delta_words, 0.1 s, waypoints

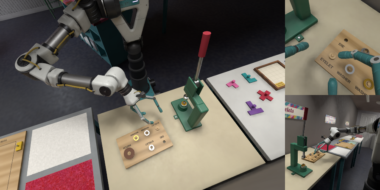R -6 666 269, 53 76 -37, -76 23 -61, 53, tips 0 -63 199, 18 10 200, -14 8 146. Camera 765, -7 84 53, 100 8 0

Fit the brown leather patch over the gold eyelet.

R left 73 down 8 near 63 tipnear 1 cw 1 tipleft 1 close 1t500500500i500500500m500500499
